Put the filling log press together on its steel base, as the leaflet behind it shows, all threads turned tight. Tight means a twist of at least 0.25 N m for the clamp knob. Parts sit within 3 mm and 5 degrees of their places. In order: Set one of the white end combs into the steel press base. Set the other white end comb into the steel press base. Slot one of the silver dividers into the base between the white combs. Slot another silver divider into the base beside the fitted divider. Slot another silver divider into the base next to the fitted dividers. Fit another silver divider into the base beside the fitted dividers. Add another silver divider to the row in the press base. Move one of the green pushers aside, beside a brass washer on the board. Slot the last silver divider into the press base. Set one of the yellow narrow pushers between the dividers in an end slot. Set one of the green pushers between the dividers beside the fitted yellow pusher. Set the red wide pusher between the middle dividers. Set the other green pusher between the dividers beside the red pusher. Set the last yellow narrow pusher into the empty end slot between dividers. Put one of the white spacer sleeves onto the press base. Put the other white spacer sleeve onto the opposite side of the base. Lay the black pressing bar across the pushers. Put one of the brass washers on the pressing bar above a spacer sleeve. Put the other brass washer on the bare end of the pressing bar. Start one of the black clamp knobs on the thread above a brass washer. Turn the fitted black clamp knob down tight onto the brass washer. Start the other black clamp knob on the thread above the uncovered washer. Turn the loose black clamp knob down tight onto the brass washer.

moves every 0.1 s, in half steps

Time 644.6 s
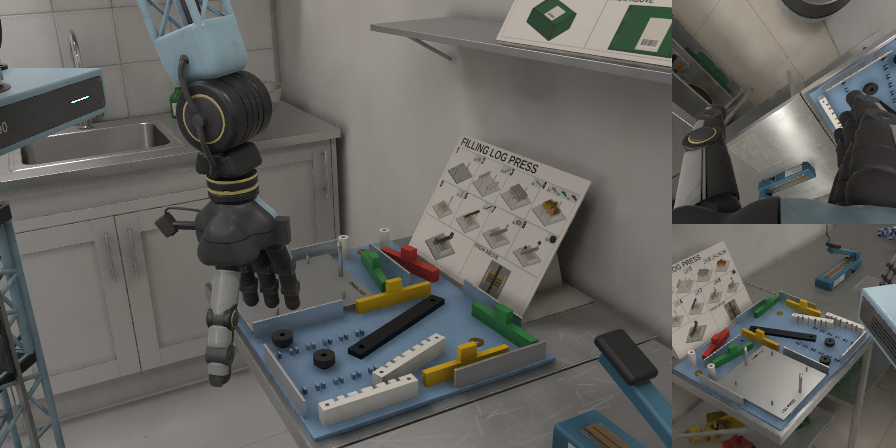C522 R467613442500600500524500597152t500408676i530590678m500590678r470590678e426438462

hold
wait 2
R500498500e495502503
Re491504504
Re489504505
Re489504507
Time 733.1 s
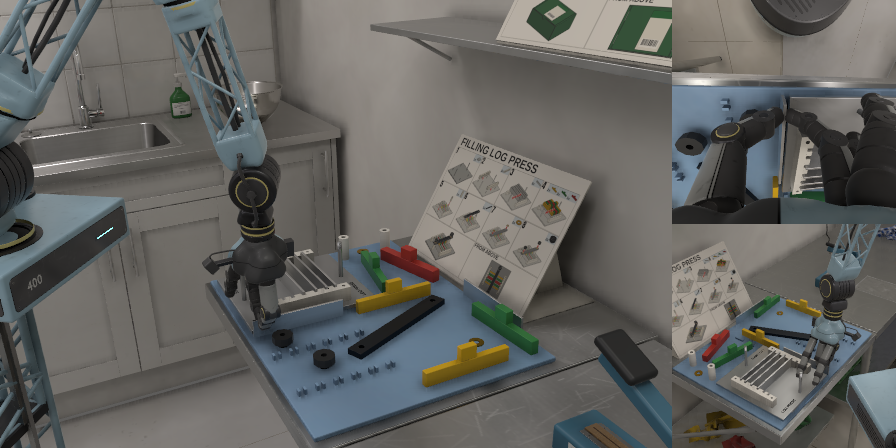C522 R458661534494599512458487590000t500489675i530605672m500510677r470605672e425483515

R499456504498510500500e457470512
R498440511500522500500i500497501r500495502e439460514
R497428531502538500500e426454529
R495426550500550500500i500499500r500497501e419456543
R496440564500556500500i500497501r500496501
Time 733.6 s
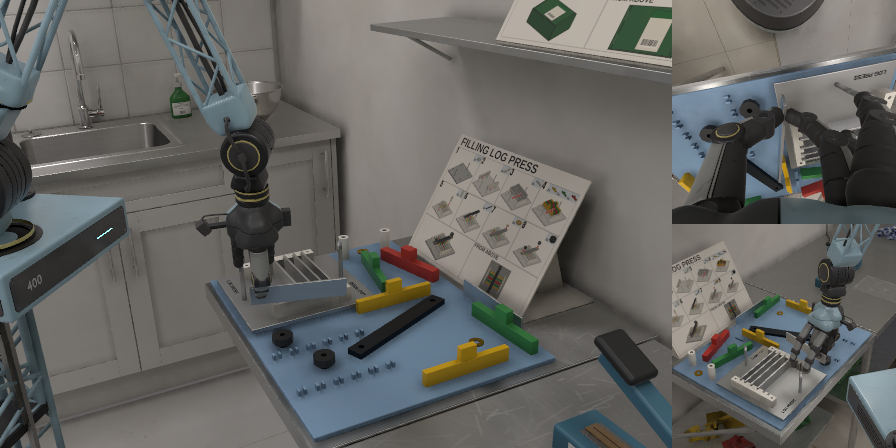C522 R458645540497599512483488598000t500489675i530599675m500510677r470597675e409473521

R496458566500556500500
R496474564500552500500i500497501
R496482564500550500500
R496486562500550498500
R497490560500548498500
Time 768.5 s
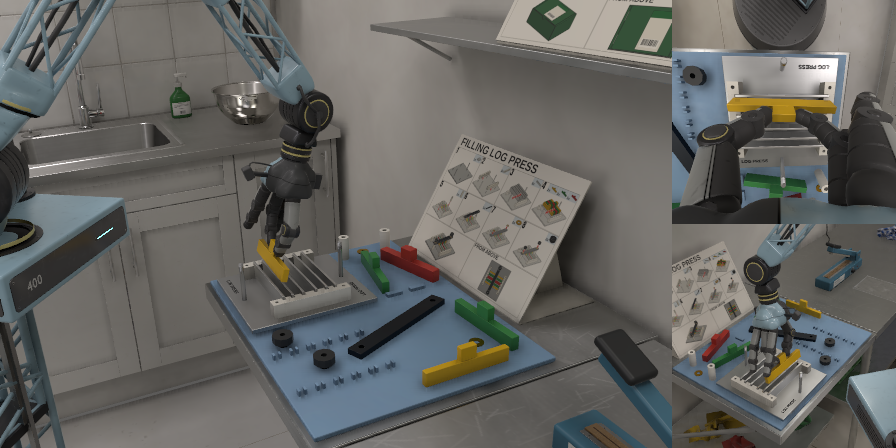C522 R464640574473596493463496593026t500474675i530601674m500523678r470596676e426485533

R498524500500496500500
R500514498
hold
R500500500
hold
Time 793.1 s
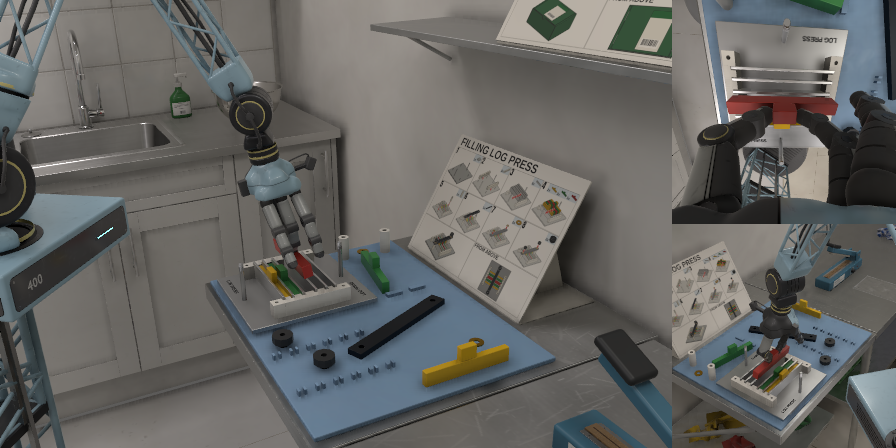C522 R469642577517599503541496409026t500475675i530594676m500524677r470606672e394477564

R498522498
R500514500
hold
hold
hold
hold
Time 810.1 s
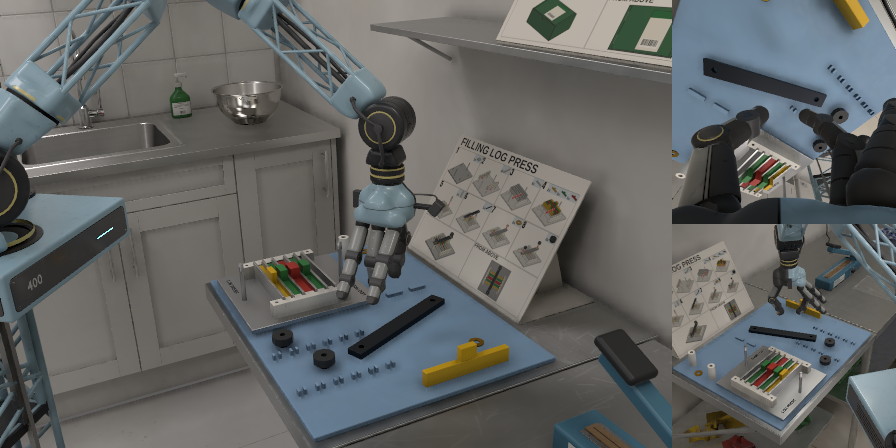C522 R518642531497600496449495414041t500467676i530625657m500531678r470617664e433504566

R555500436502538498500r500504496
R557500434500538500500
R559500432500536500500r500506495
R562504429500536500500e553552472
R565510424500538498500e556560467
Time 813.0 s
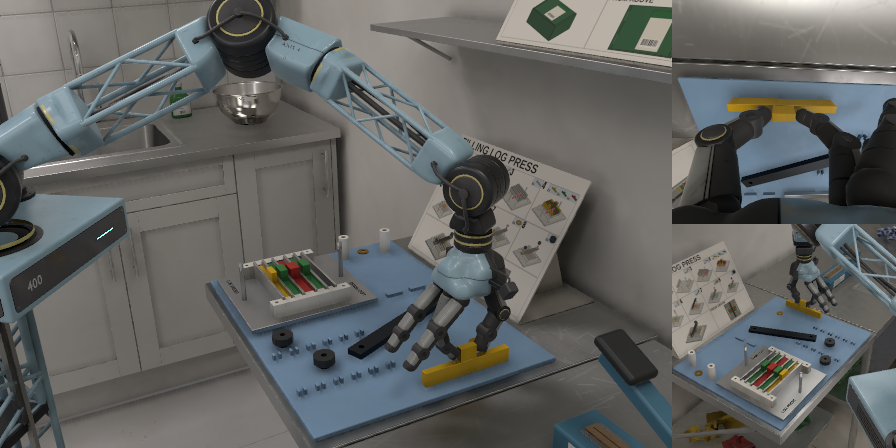C522 R547659498496600498409496459031t500471676i530625657m500525678r470624657e461535550

Rt500502500m500498500
Rt500506498i500498502m500490497r500498502
Rt500512495i500493506m500481492r500493506
Rt500517493i500493506m500473488r500493506
R500500500i500492506m500474489r500492506
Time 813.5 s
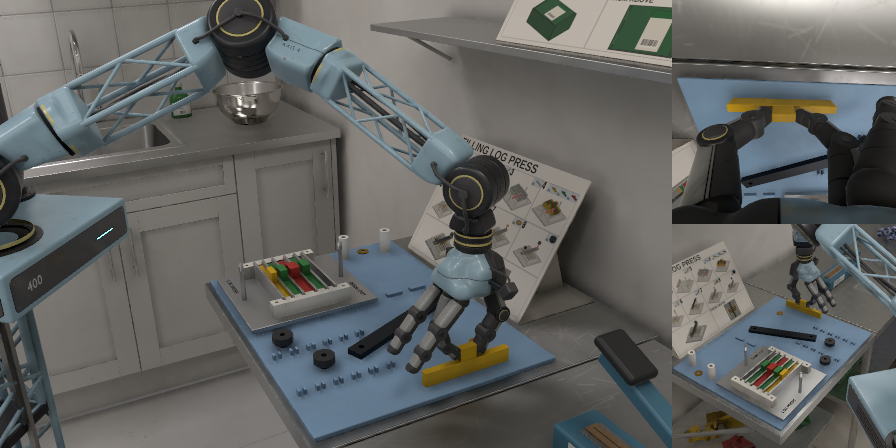C522 R547659498496600498409496459026t500474675i530618662m500523678r470618662e461535550

Rt500517494i500492506r500492506
R500498500i500492506r500492506
R500488500i500492505r500492505
R498474500500498500500i500492505r500492505
R493454506500492500500i500492505r500492505
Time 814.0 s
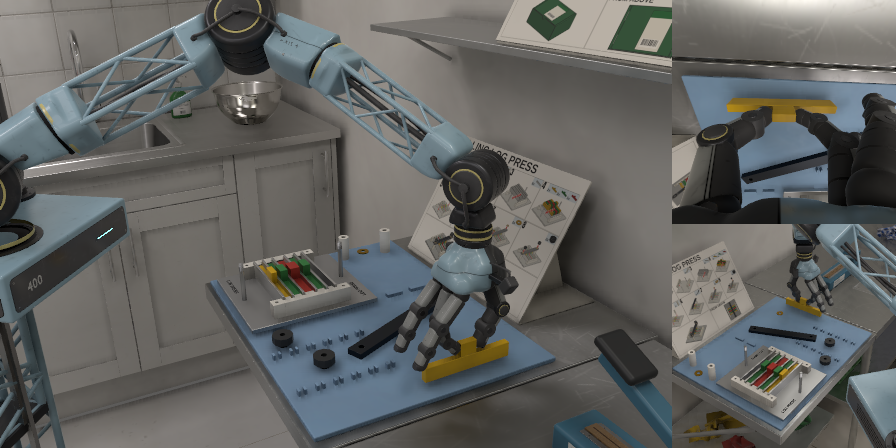C522 R547656498496600498409496458026t500474675i530606671m500523678r470606671e460534550

R484442518498486498500i500492505r500492505
R464438543495476497500r500493504e453440545
R443444568495468497500
R432458581493462497500
R427472584493456495500
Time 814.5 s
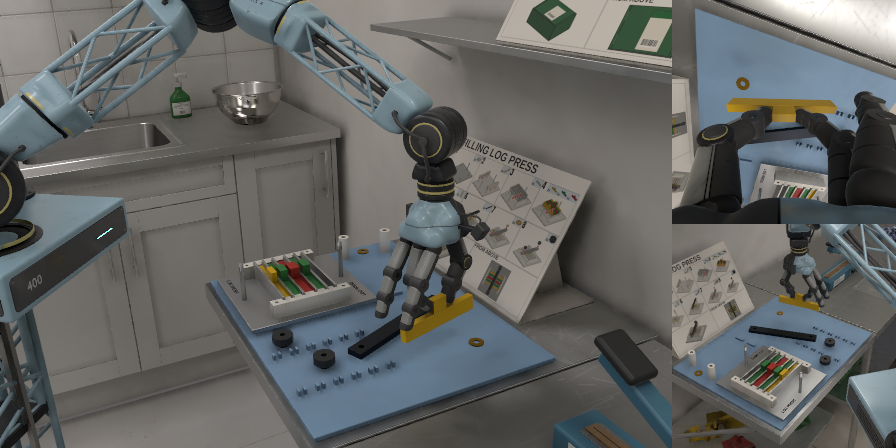C522 R535642513501600494424497435026t500474675i530599675m500523678r470598675e447517560

R425484586493452495500
R424490589493450495500
R425496588494448493500
R425498586494446493500
R423498587494446493500
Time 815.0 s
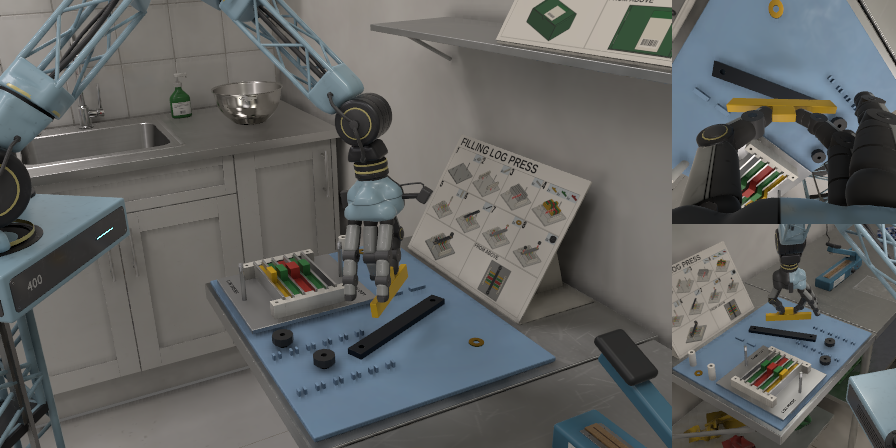C522 R515641536512599491463496407026t500474675i530599675m500523678r470598675e425498569

R423498587496446493500
R425500586498446492500
R425500584500448492500
R425500584500450492500
R425498586501452494500
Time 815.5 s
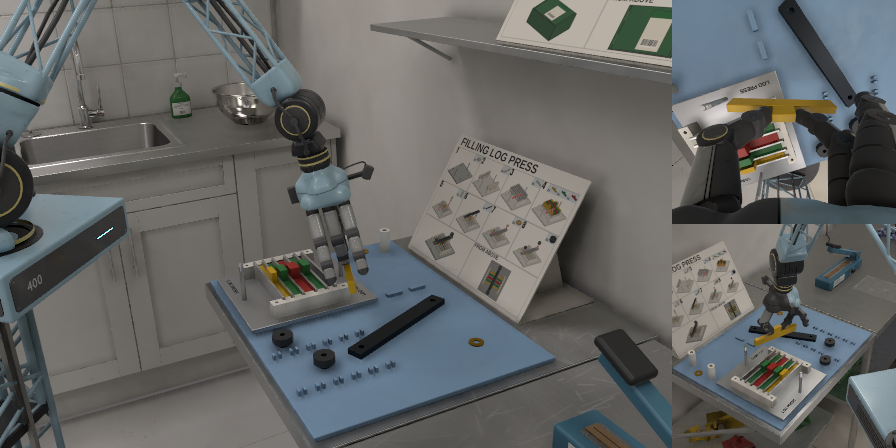C522 R495640560523597498511496401026t500474675i530599675m500523678r470598675e407484566

R427500586501458494500
R428500584503462495500
R436504572503470495500
R451508554503478497500
R469516536502488500500
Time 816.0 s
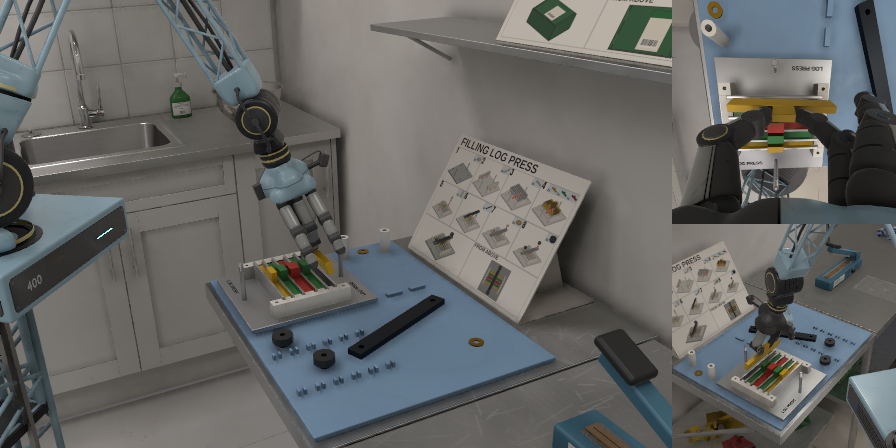C522 R478642579527596507539496408026t500474675i530599675m500523678r470598675e398478562

R485522518500494500500
R495518507
R498512500
R500506500502500502500
R500502500
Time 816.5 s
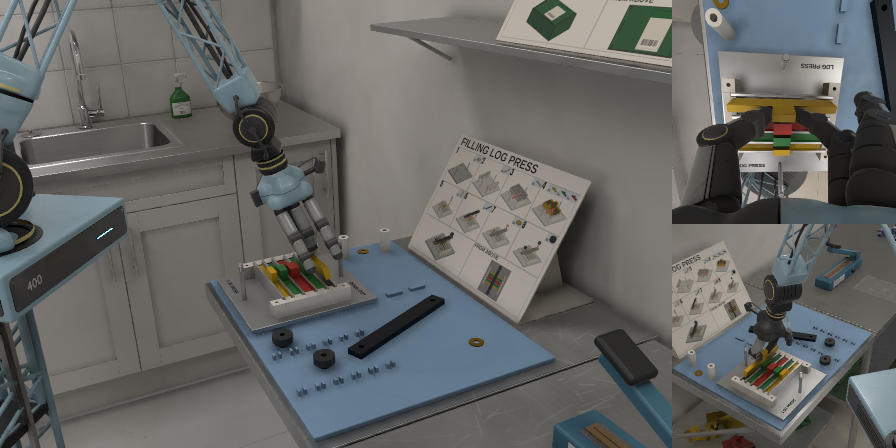C522 R477645581527596508540496409026t500474675i530599675m500523678r470598675e401479562

hold
hold
hold
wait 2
R500502500500500498500
R500506498501502496500
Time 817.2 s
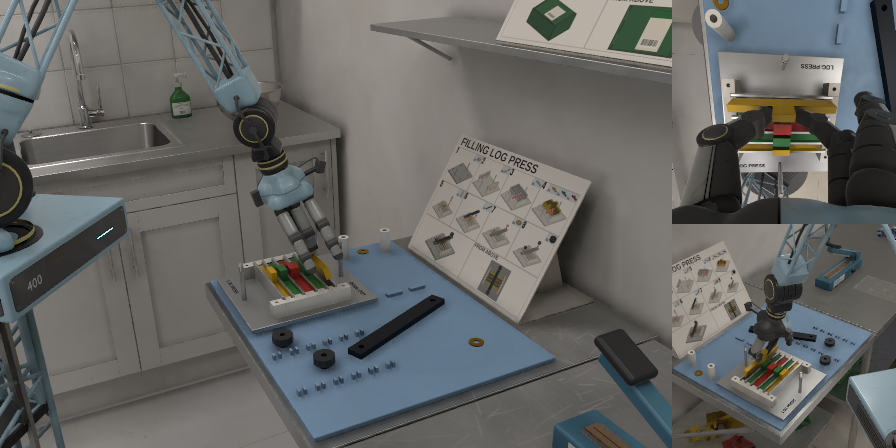C522 R477645581527596508540496409026t500474675i530599675m500523678r470598675e401479562

R500508498
R500508498
R498506498
R496504499
R500502500499500504500
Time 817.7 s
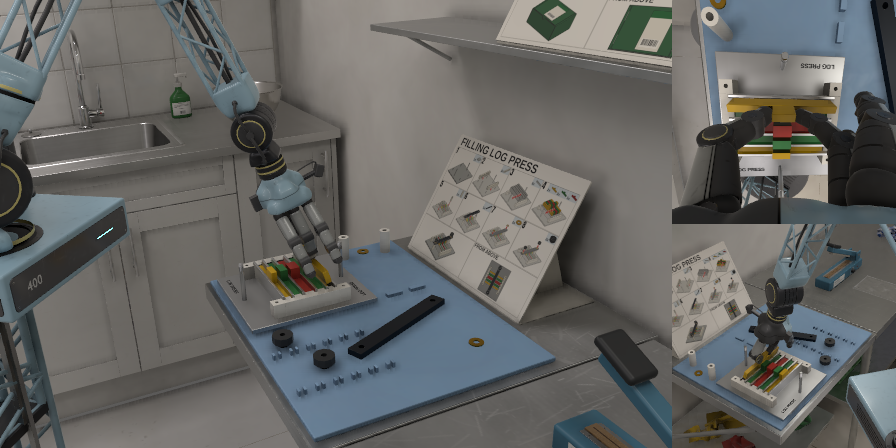C522 R477647580529595508540496408026t500474675i530599675m500523678r470598675e403480561

R507502503495500513500
R512502508490500521500
R512502508488500521500e496530564
R512502506490500521500e504530554
R511504504492500518500e511530541
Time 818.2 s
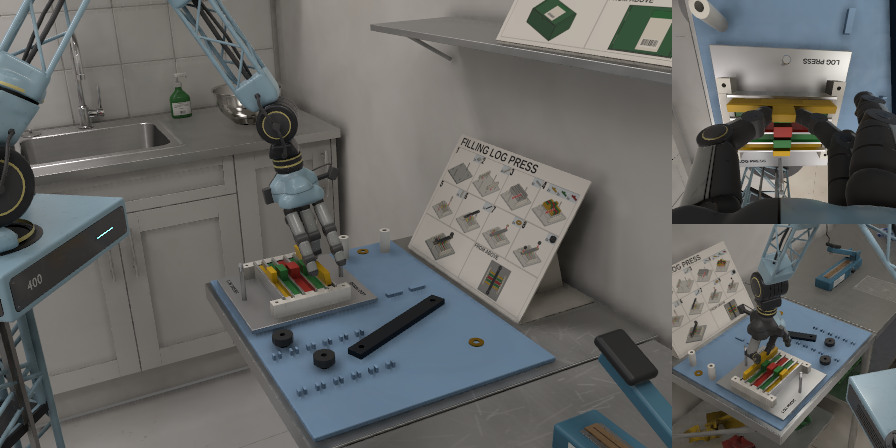C522 R479648581515599502540496408026t500474675i530599675m500523678r470598675e403486573

R511508504492500518500
R507508503492500512500
R504510501497498505500
R500510500
R500510498
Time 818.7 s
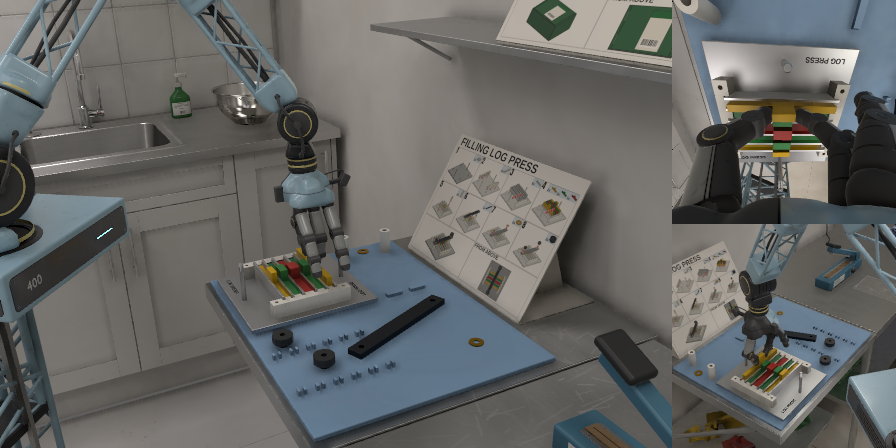C522 R481651582504600497541495409026t500474675i530599675m500523678r470598675e406491578

R500508500
R500508500
R500508500
R500510500
R500510500
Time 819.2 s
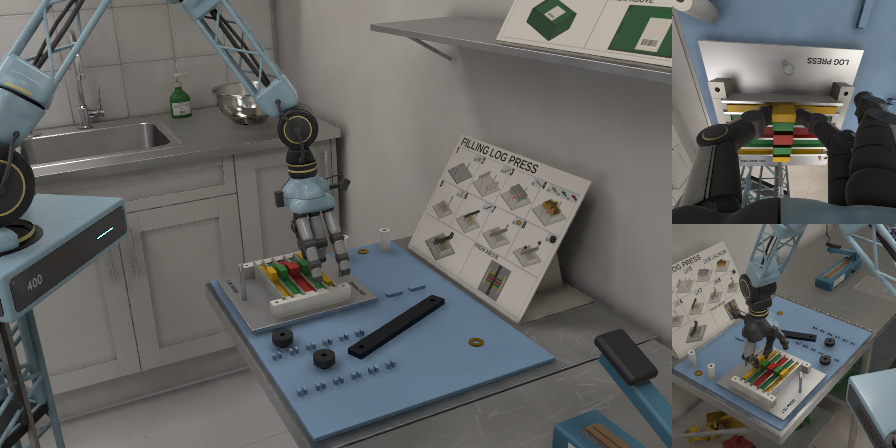C522 R481653582504600497541495409026t500474675i530599675m500523678r470598675e408492579

R500508498
R500506498
hold
hold
R500502500t500512496m500481493r500499500
R500504500t500503499m500494498
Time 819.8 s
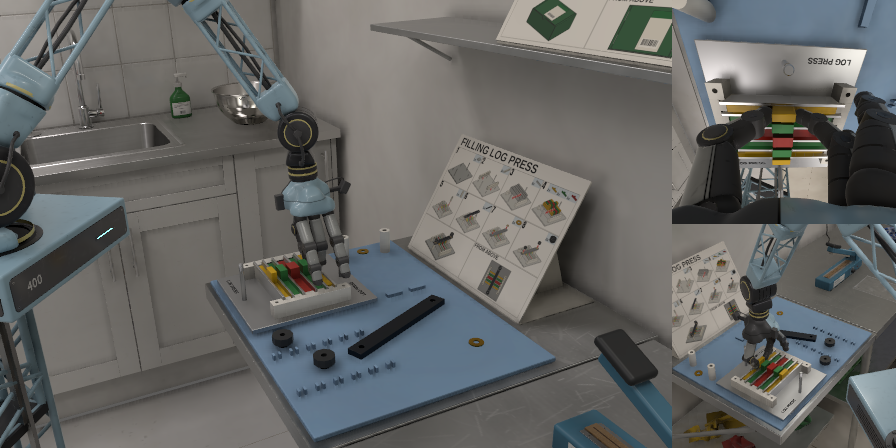C522 R481655582504600497541496409026t500474675i530599675m500523678r470598675e409493579

Rt500499500m500501500r500501500
Rr500501500
Rt500499500
Rt500498500m500499499
Rt500495500m500502499
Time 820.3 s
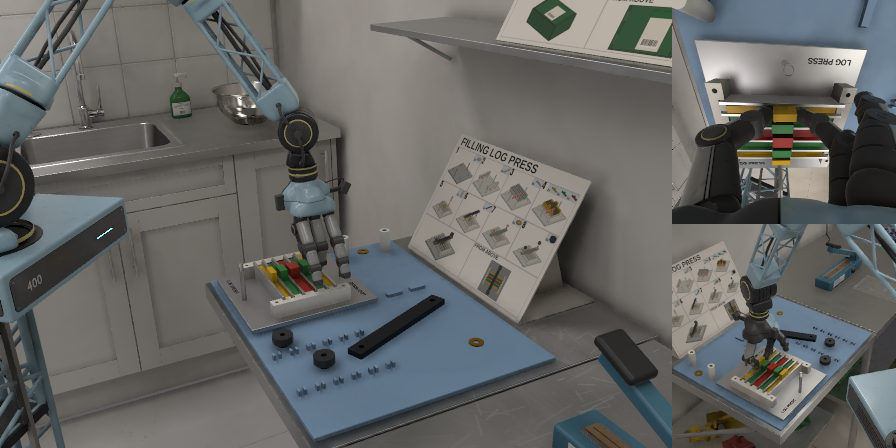C522 R481655582504600497541496409029t500473675i530599675m500526678r470598675e409493579

Rt500494501
Rt500493501m500502500
hold
Rt500494501
R498502500t500494501
R498494500
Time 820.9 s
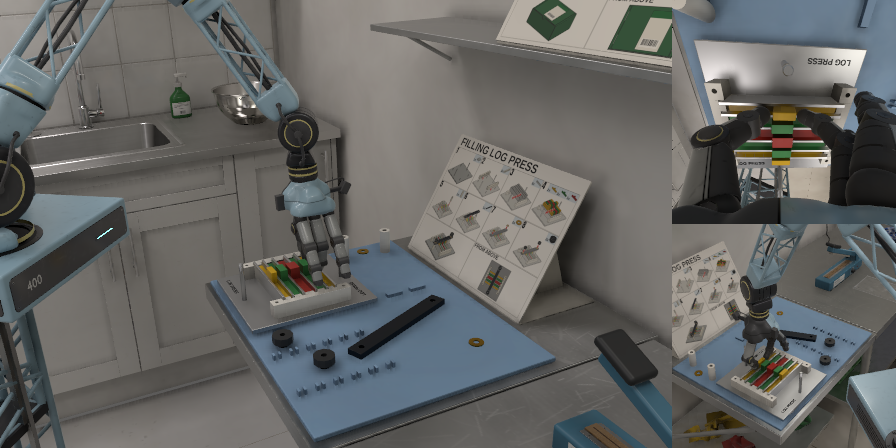C522 R481655582504600497541496409036t500469674i530599675m500528678r470598675e409493579

R498484500t500495502i500517489r500519488
R502466508t500502501i500525482m500499500r500526482
R508452517r500522484
R520452543t500505500
R532462569498500502500t500502500m500498500r500503497
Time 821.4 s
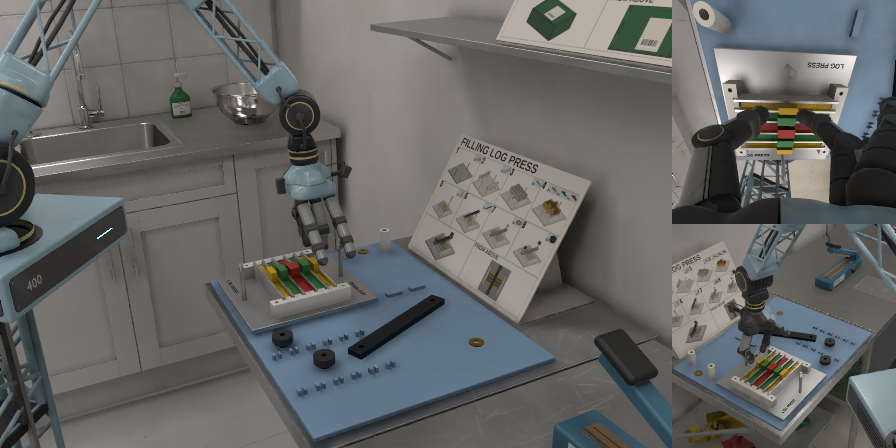C522 R482647584504600497541495409037t500467676i530622659m500528678r470623659e404490579

R540476585t500506498i500498502m500490497r500499501
R543488591t500502500i500501499m500500501r500501499
R541502591t500505499i500499501m500495499r500499501
R540512589500500502500t500500501i500502498m500505502r500500499
R535524574
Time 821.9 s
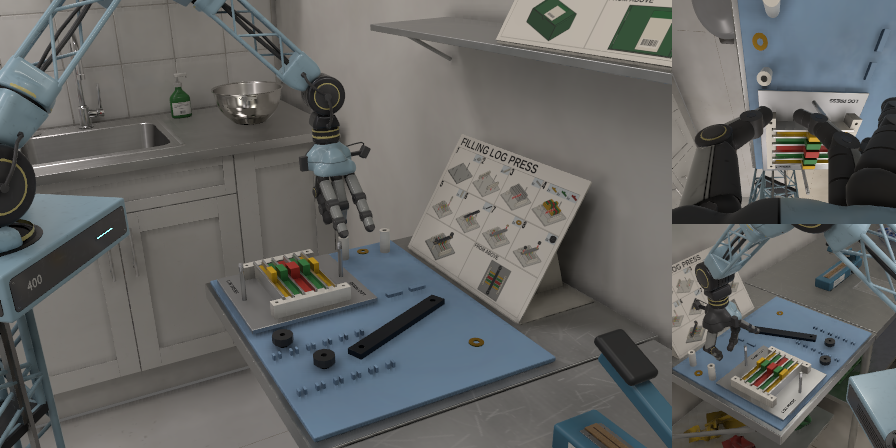C522 R493644610502600495541495409027t500472675i530623658m500523677r470622659e406500590

R526532554500500500500m500504501r500503497
R515532531t500499500
R508530517
R503522505
R500514502r500505496
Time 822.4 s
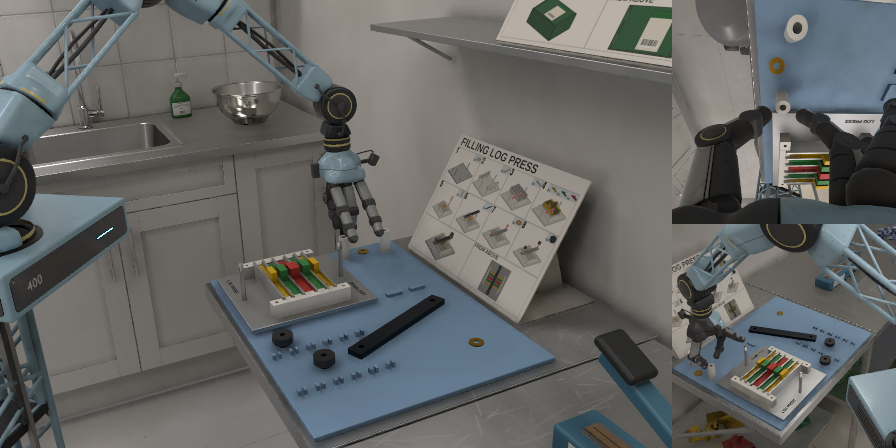C522 R498652618502600495541495409033t500471676i530625657m500527678r470622660e411509596

hold
Rr500502498
R500500498
hold
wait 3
R500508498
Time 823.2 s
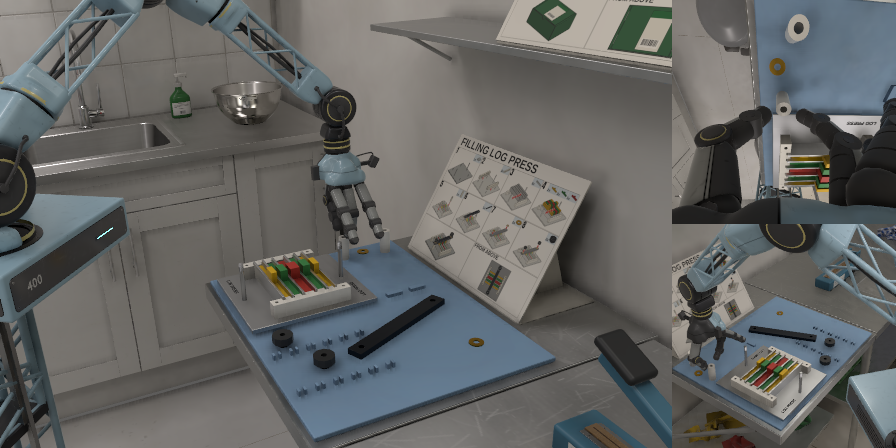C522 R497652619502600495541495409033t500471676i530625657m500527678r470625657e411509596

R500518498
R500522498
R500520498e505514511
R500518498
R500514500t500501500m500498500
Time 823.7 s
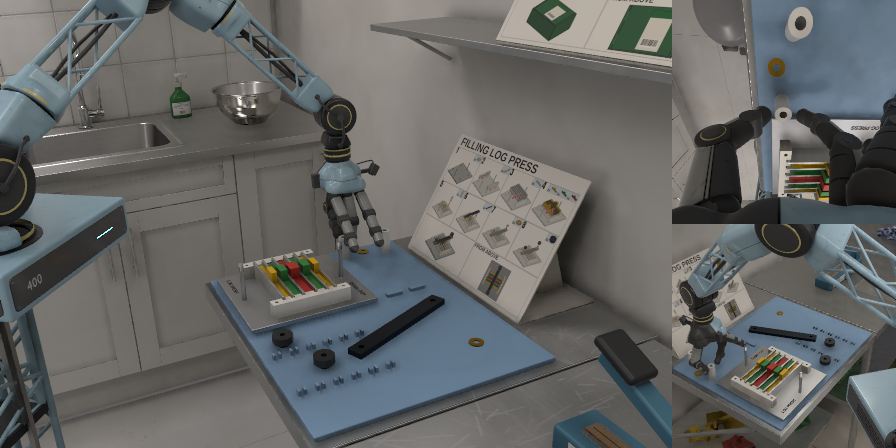C522 R497657618502600495541495409033t500471676i530625657m500527678r470625657e412512598

R500510500t500505500m500495500
R500506498m500495500
Rt500505500m500495500
R500502500t500505500m500495500
Rt500505500m500495500
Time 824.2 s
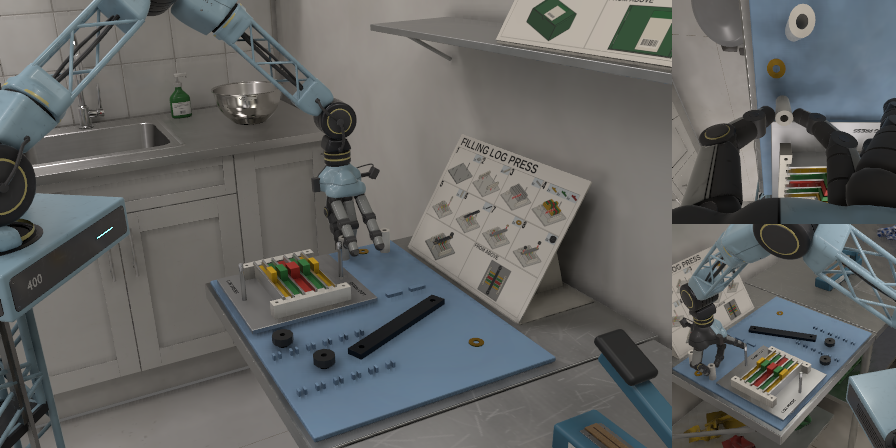C522 R497659618502600495541495409022t500476676i530625657m500521678r470625657e413513598

Rt500501500m500498499
Rt500505498i500497503m500490496r500496503
Rt500511495i500494505m500481492r500493506
Rt500515494i500493506m500477490r500493506
Ri500492506r500492506
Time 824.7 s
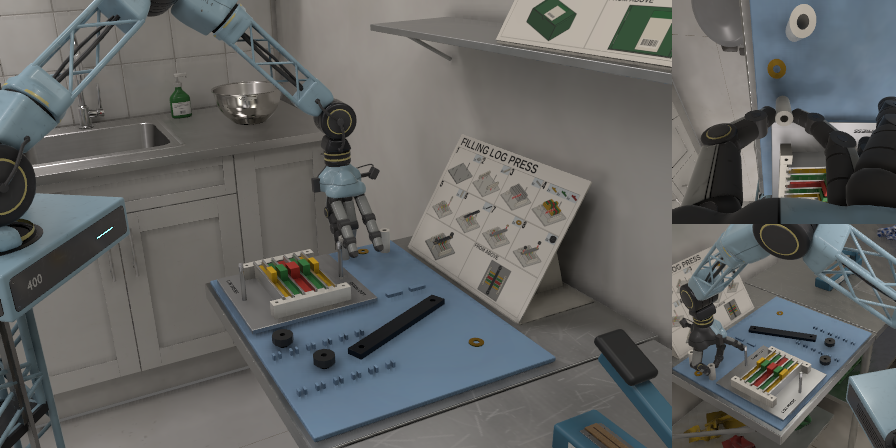C522 R497659618502600495541495409017t500479675i530620661m500519677r470619662e413513598

R500498498i500492506m500477491r500492506
R500488498i500492506r500492506
R500474498i500492505m500478491r500492505
R495454497i500492505r500492505
R490440492i500492505r500492505
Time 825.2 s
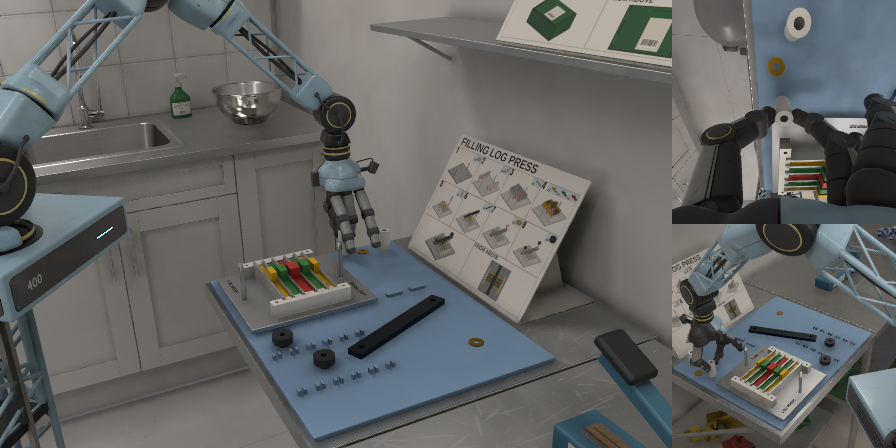C522 R497654618502600495541495409017t500478675i530607669m500518678r470607670e411509597

R476424477i500492505r500492505
R460418460i500492504
R445426445
R436442434i500495502r500499500
R431456427498500502500
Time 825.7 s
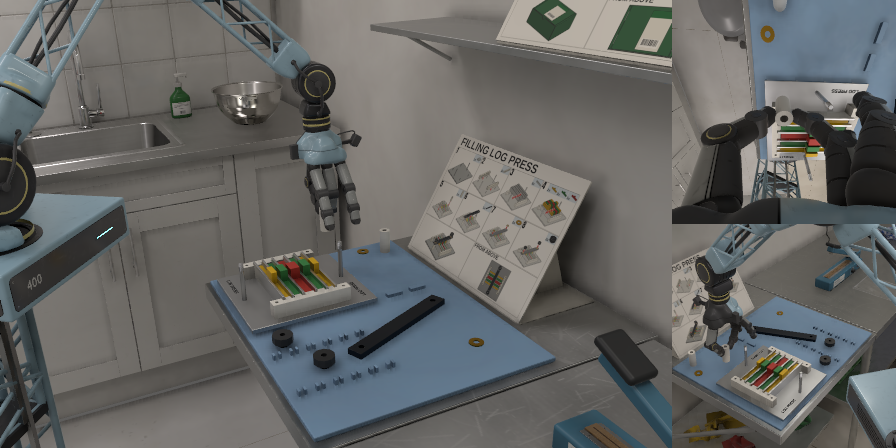C522 R486635607503600496541495409017t500478675i530597675m500518678r470599675e399492586

R426466424
R423476423i500498501r500497501
R423482423
R423488421
R421492421e453460447
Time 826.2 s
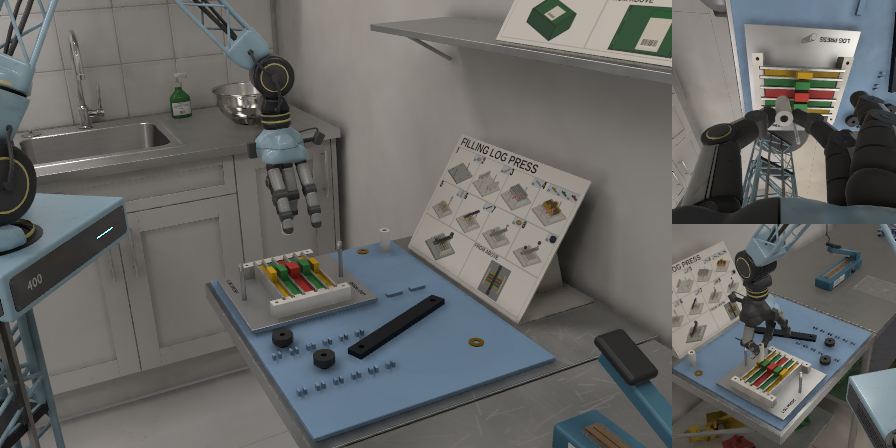C522 R466629586502600496541495409017t500478675i530594676m500518678r470596676e386477570

R421494421e453464447
R424498425
R434502435
R449508448
R468516468
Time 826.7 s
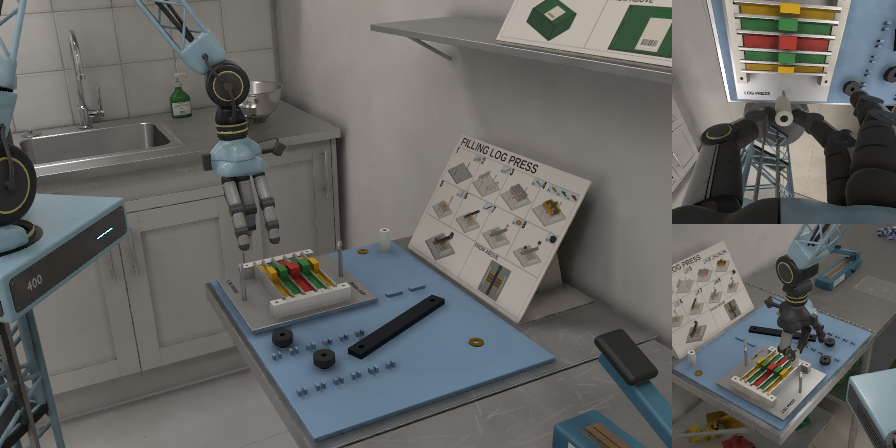C522 R447629568502600496541495409017t500478675i530594676m500518678r470596676e376468556

R484524483
R495520495
R500512498
hold
R500502500
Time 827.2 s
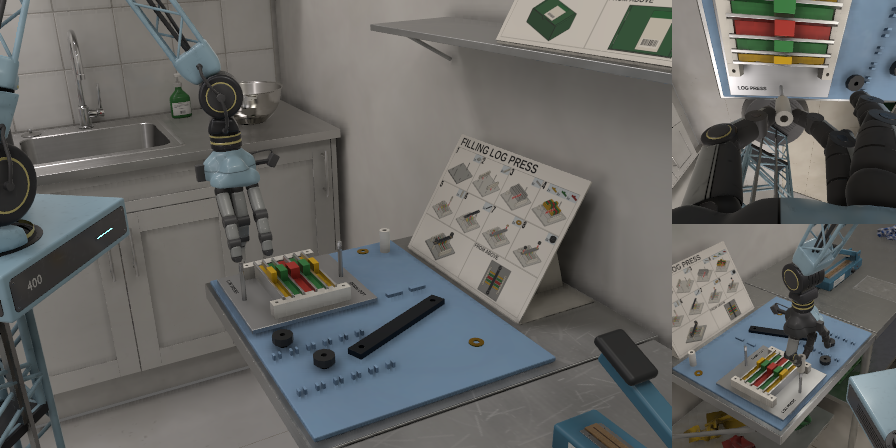C522 R445633566502600495541495409017t500478675i530594676m500518678r470596676e378469558

hold
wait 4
R500502500
R500504498
R500506498
R500508500500500498500
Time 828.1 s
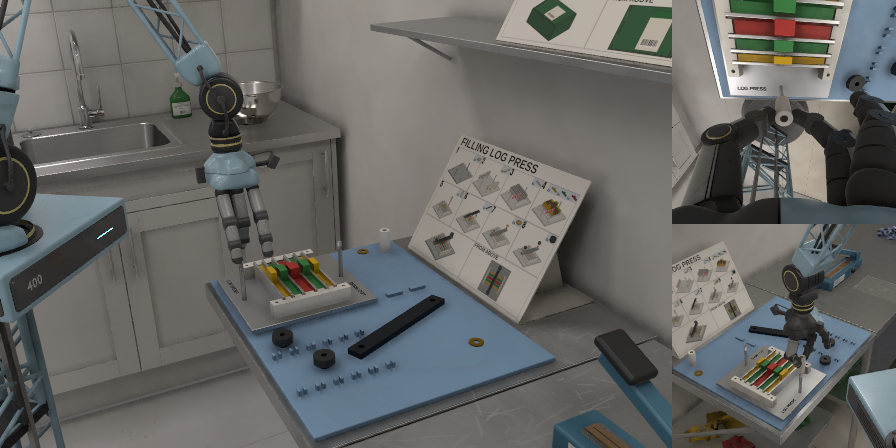C522 R445634566502600495541495409017t500478675i530594676m500518678r470596676e379470558

R500508500
R498506500
R500506498
R500506498
R500506500
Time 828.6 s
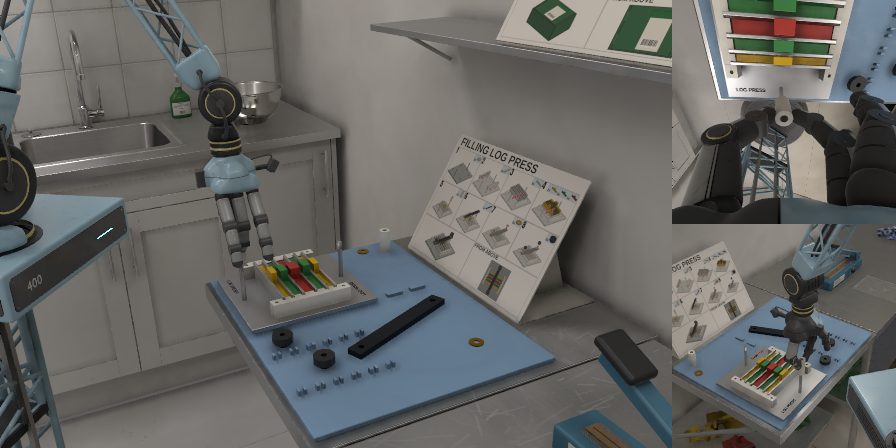C522 R445636566503600495541494409017t500478675i530594676m500518678r470596676e380471560

R500506500
R500508498
R500510498
R500510500
R500510500
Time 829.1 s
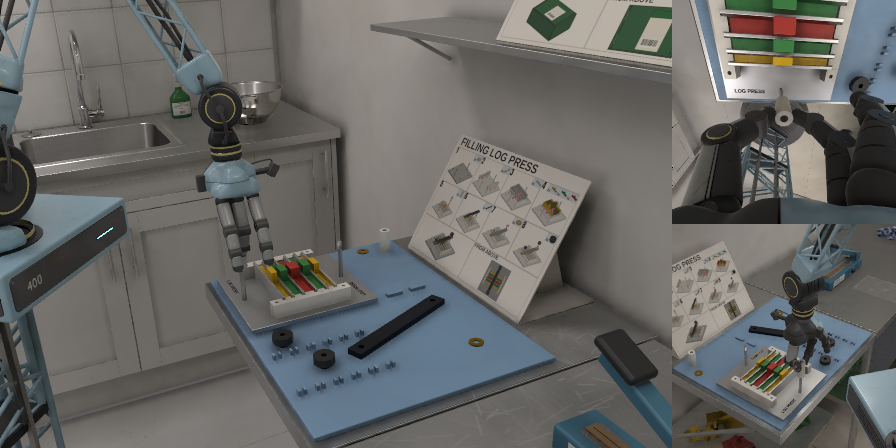C522 R445638566503600495541494409017t500478675i530594676m500518678r470596676e382472561

R500508500
R500508500
R500508500
hold
hold
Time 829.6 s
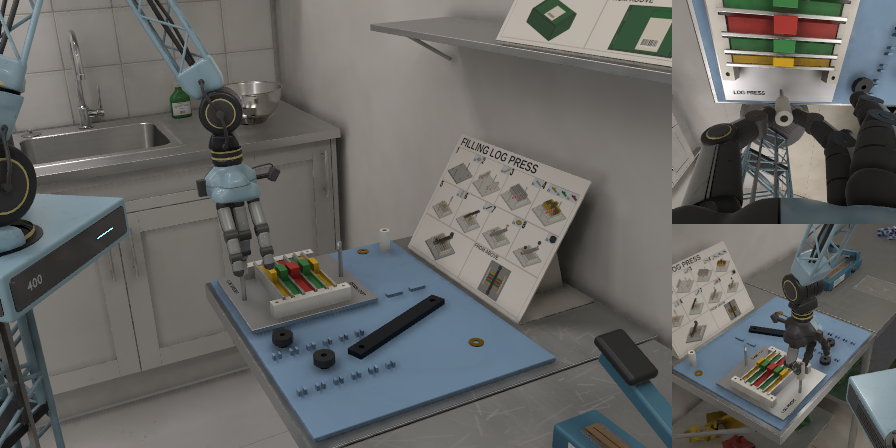C522 R445640566503600495541494409017t500478675i530594676m500518678r470596676e383473562

hold
R500516500
R500532500
R500538498
R500536498
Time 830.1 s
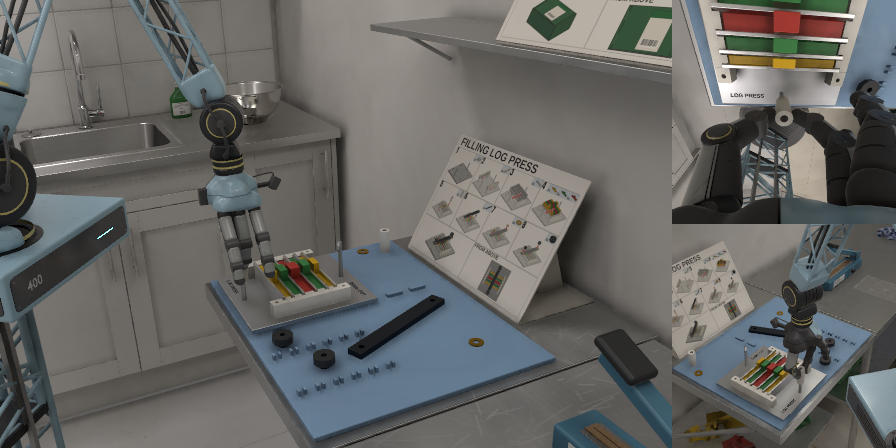C522 R445646566502600495541494409017t500478675i530594676m500518678r470596676e388475565

R500532498
R502530500
R500526500
R500522500
R500518500
